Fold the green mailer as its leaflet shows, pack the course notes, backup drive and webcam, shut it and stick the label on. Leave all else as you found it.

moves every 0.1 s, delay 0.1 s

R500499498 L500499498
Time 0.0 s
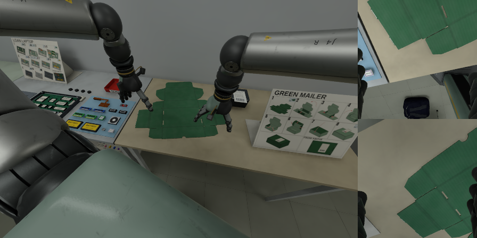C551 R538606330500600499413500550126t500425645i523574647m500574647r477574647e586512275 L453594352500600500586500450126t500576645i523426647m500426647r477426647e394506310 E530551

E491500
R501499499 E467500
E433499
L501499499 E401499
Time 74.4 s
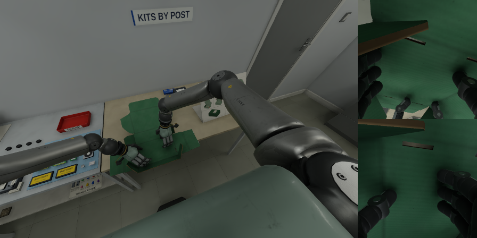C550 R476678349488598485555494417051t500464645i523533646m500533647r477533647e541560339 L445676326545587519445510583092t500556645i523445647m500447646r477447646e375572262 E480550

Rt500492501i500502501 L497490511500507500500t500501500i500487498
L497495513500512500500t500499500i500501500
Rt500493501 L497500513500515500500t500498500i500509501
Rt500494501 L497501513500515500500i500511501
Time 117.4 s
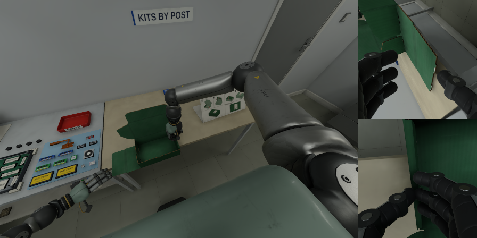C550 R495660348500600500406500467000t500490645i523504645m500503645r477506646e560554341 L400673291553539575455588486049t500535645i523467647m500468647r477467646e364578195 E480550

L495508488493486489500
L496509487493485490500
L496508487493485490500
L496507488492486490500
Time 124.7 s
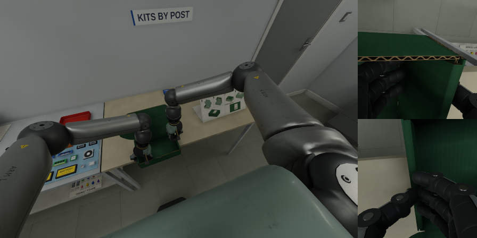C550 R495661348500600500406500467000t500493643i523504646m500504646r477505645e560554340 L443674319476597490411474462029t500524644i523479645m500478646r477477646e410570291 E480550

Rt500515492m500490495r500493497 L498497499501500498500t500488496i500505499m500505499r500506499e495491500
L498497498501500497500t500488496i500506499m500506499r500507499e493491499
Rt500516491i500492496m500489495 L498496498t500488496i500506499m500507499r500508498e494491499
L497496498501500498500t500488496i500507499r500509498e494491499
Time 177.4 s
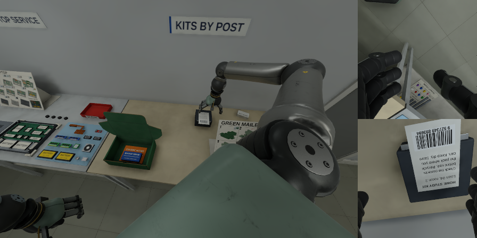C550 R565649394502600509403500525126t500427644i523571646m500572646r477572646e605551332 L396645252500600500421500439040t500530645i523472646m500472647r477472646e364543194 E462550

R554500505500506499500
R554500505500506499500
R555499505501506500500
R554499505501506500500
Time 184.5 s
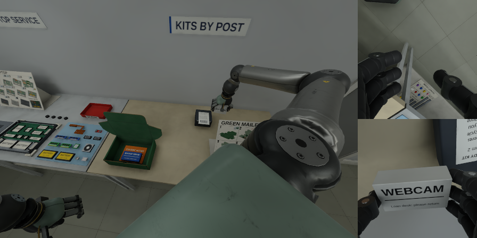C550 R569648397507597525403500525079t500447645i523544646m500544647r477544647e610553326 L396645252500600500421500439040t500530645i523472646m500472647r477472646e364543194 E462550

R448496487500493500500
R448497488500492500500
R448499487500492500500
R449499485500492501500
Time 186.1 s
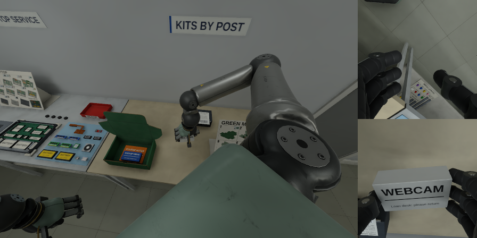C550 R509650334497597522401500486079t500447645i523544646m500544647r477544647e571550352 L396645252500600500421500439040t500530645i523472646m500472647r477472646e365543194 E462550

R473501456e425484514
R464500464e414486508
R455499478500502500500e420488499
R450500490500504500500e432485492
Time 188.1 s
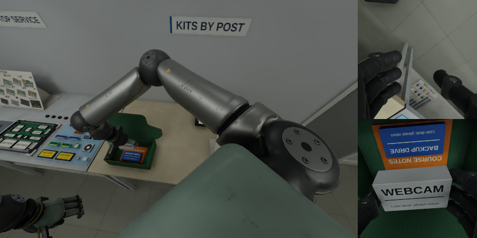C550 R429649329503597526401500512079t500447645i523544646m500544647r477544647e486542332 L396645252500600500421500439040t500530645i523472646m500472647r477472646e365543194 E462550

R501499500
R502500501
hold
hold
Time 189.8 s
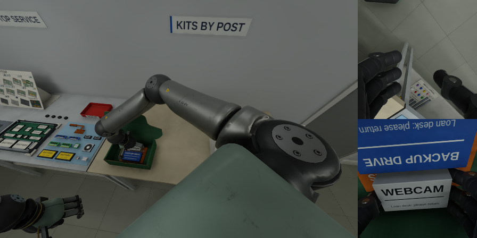C550 R430674337503597526401500512079t500447645i523544646m500544647r477544647e487560332 L396645252500600500421500439040t500530645i523472646m500472647r477472646e365543194 E462550

hold
hold
R502500500t500511501i500494500m500494500r500494500
R502501500t500504500i500498500m500498500r500498500
R502501500t500499500i500501500m500501500r500501500
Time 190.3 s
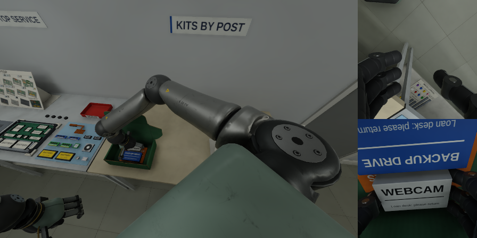C550 R431675337503597526401500512081t500446645i523545647m500545647r477545647e487561333 L396645252500600500421500439040t500530645i523472646m500472647r477472646e365543194 E462550

hold
Ri500501500m500501500r500501500
Rt500499500i500501500m500501500r500501500
Rt500497500i500503500m500503500r500503500
Rt500495500i500508500m500508500r500508500
Rt500494500i500509500m500509500r500509500
Rt500498500
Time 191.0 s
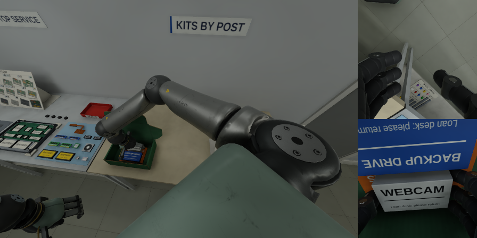C550 R431675337503597526401500512091t500442645i523550647m500550647r477550647e487561333 L396645252500600500421500439040t500530645i523472646m500472647r477472646e365543194 E462550

Rt500501500
hold
Rt500503500i500499500m500499500r500499500
R501497500t500498500i500503500m500503500r500503500 L501496504499497496500
R501493500 L499494509499494492500
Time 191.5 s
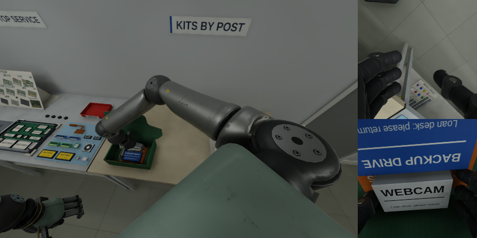C550 R431675337503597526401500512095t500443645i523555647m500555647r477555647e487561333 L396644252502600499422501438040t500530645i523472646m500472647r477472646e365543194 E462550

R501478499 L499493511499493490500
R502462498 L499493511499493490500
R504453494500499500500 L499492510499493490500
R507454489499497500500e508468507 L500492510498493490500
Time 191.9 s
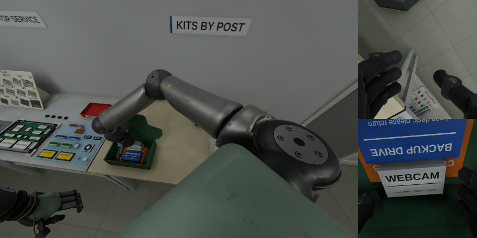C550 R431661336503597526401500512100t500440645i523558647m500558647r477558647e490552336 L396641257517598499430512430040t500530645i523472646m500472647r477472646e366543193 E462550

R514465487498491500500e513473510 L500493511498492490500
R522478489496486500500 L499493511499492490500
R527488491495484501500 L499493511499493490500
R528491492495483501500 L499493511499493490500
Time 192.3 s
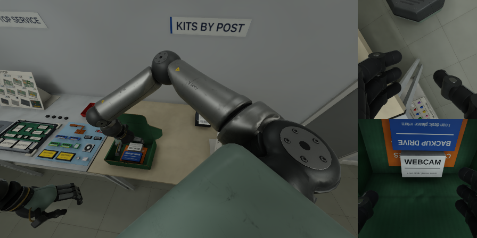C550 R439651332497598521400499494100t500440645i523558647m500558647r477558647e499543343 L395639262532595500441520422040t500530645i523472646m500472647r477472646e365543195 E462550

R528492492495483501500 L499493511499493490500
R528492491495483501500 L499494510499492490500
R527492491496483501500 L500494510498492490500
R527492491496483501500 L499493510498493490500
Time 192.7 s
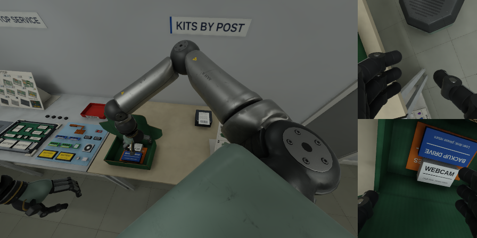C550 R450647328491599513405496468100t500440645i523558647m500558647r477558647e513540349 L394636267547588502454527415040t500530645i523472646m500472647r477472646e365545196 E462550

R527492492495484501500e530492509 L499493510499493490500
R528492492495483501500 L500493510499493490500
R527492491495483501500 L500493510499493490500
R527491491495483501500 L500493511499493490500
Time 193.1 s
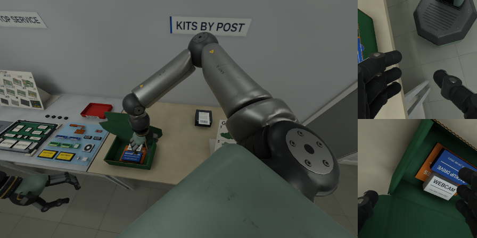C550 R461644324487599504417491446100t500440645i523558647m500558647r477558647e528536353 L393633271559580506467531411040t500530645i523472646m500472647r477472646e365546198 E462550

R527492491495483501500 L499494511499492490500
R527492492496484501500 L499493511499492490500
R527492492496484500500 L500493510498493490500
R525492492496484500500 L500494509499493490500
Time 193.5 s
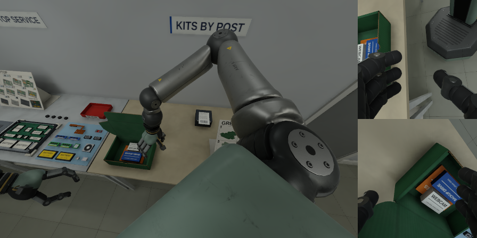C550 R471640321486599495431486429100t500440645i523558647m500558647r477558647e542535355 L393630276569572511480533408040t500530645i523472646m500472647r477472646e365549201 E462550

R516495494497489501500 L500496506499495494500
R507498497
hold
hold
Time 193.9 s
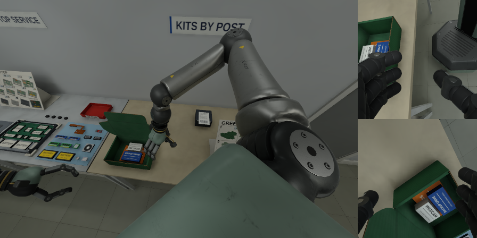C550 R476639319486598490441483421100t500440645i523558647m500558647r477558647e547535355 L392629278573567514488533406040t500530645i523472646m500472647r477472646e365550201 E462550

hold
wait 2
L502499500
hold
hold
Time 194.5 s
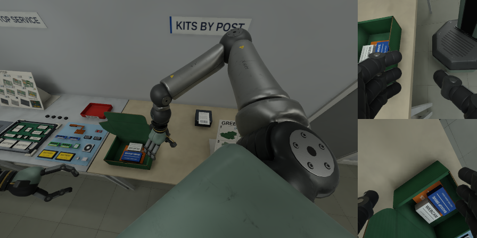C550 R476639319486598490440483421100t500440645i523558647m500558647r477558647e547535355 L392629278573567514488533406040t500530645i523472646m500472647r477472646e365550201 E462550

hold
B500502498
B501508491
B503517480
B505527469
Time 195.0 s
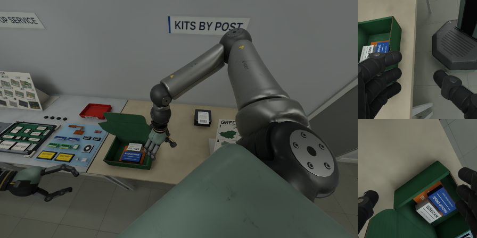C550 R476639319486598490440483422100t500440645i523558647m500558647r477558647e545535355 L392629278573567514488533406040t500530645i523472646m500472647r477472646e365550200 E462550

B507536459
B509544450
B510551441
B512556435
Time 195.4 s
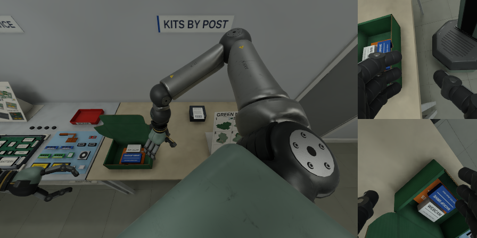C550 R476639319486598490440483422100t500440645i523558647m500558647r477558647e546535357 L392629278573567514488533406040t500530645i523472646m500472647r477472646e368550200 E462550

B513560430
B514564425
B515565424
B515566423
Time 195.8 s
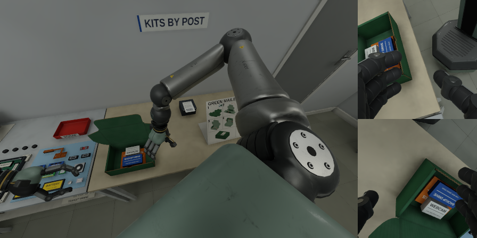C550 R476639319486598490440483421100t500440645i523558647m500558647r477558647e546535358 L392629278573567514488533406040t500530645i523472646m500472647r477472646e368550200 E462550

B514564426
B513561428
B513558431
B512553438
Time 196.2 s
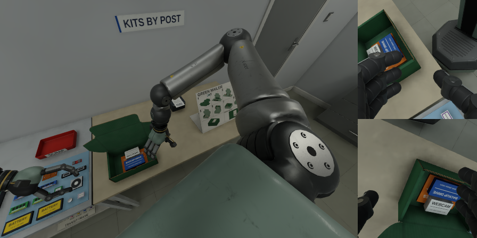C550 R476639319486598490440483422100t500440645i523558647m500558647r477558647e547535355 L392629278573567514488533406040t500530645i523472646m500472647r477472646e365550202 E462550

B510546447
B508539455
B505530464
B503521475
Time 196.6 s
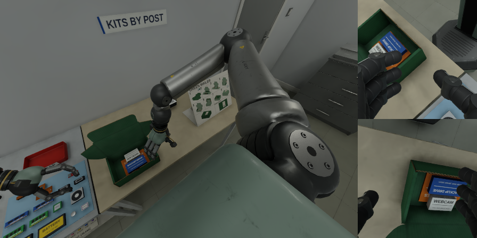C550 R477639319486599490440483422100t500440645i523558647m500558647r477558647e549535355 L393629278573567514488533406040t500530645i523472646m500472647r477472646e366550202 E462550

B502512486
hold
hold
hold
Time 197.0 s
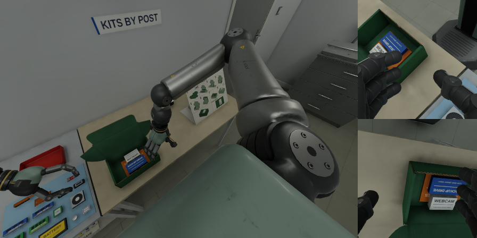C550 R476639319486598490440483422100t500440645i523558647m500558647r477558647e548535355 L393629278573567514488533406040t500530645i523472646m500472647r477472646e365550201 E462550

hold
hold
E502500
E516500
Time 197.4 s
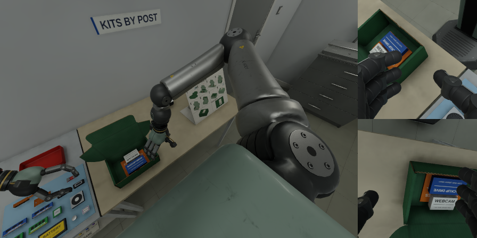C550 R476639319486598490440483422100t500440645i523558647m500558647r477558647e547535355 L392629278573567514488533406040t500530645i523472646m500472647r477472646e365550202 E462550

E543500
E570500
E584500
E573500
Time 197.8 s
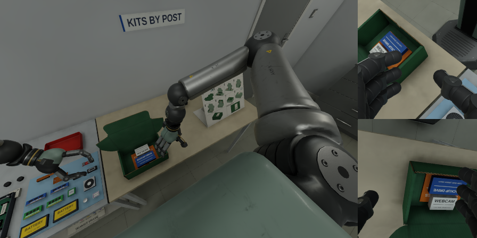C550 R498639322484598493423483438100t500440645i523558647m500558647r477558647e575535340 L407629302574567496466533412040t500530645i523472646m500472647r477472646e362550234 E476550

E547500
hold
hold
hold
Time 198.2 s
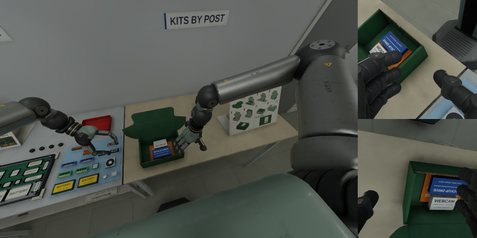C550 R513639321483598496414483451100t500440645i523558647m500558647r477558647e592535327 L420629316573567484452533419040t500530645i523472646m500472647r477472646e365550256 E485550

hold
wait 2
R503497507503494504500t500505500i500498500m500498500r500498500 L502496504498497496500t500498500i500502500m500502500r500502500
R505494516505487507500t500508500i500494500m500494500r500494500 L503494509495493492500t500497499i500501500r500501500
R506493520506484509500t500511500i500491500m500491500r500491500 L505493511494492490500t500494499i500502500m500503500r500502500
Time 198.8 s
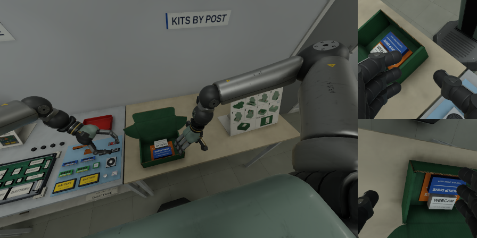C550 R514638324480598498418482445097t500442645i523557647m500557647r477557647e598536324 L420628318576564485456533416038t500529645i523473646m500473647r477473646e365552258 E485550

R506494520506484509500t500510500i500489500m500489500r500489500 L505492511495492490500t500499500i500499500m500501500r500499500
R506494520506485509500i500488500m500489500r500489500 L504493510494492490500t500497500i500501500m500502500r500501500
R506493519507485509500t500505500i500488500m500489500r500489500 L503493510494491490500t500502500m500499500
R505493519507485508500t500505500i500488500m500488500r500488500 L503493510495491490500t500501500
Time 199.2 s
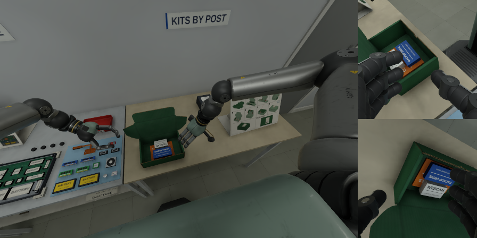C550 R516635334465594500439478424073t500452645i523542647m500543647r477543647e608538317 L422624324587549491473530408033t500526644i523474646m500475647r477474646e366556258 E485550

R505493519506484508500t500506500i500488500m500488500r500488500 L503493510495492490500m500499500
R505494520506484509500t500508500i500488500m500488500r500488500e513502490 L503493510494492490500
R506494520507484509500t500509500i500495500m500494500r500494500 L504493511494492490500
R506493520507484509500t500510500i500495500m500495500r500495500 L504493511494491490500
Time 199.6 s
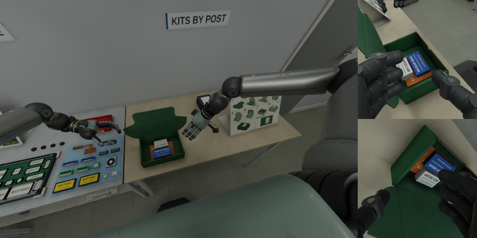C550 R517633342455589499459478412056t500458645i523531647m500531647r477531647e615539313 L423622329593536497487525404035t500527644i523474646m500474647r477474646e366562258 E485550

R506494519506485509500t500511500i500496500m500496500r500496500 L504493510495491491500
R505494519506485508500t500501500i500498500m500498500r500498500 L504493510495491490500
R505493519506484508500t500504499i500496499m500495499r500496499 L504492510495492490500
R505493520506484509500t500502500i500499500m500498500r500499500 L503492510494492490500
